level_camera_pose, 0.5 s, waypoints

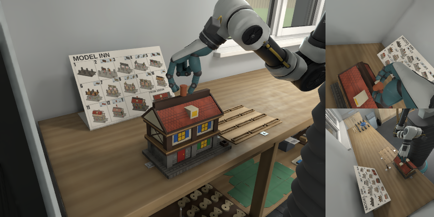R 54 191 582, -4 100 -2, -90 -3 43, 29, tips 15 25 124, 24 69 125, 6 69 125, -10 41 66, -21 39 59. Base. Camera 400, -1 40 92, 100 2 0
R513548395496600498410497543029t500500500i500500500m500500500r500500500l500500500 B500500500

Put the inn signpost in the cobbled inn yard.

R506531399494600496413497550029
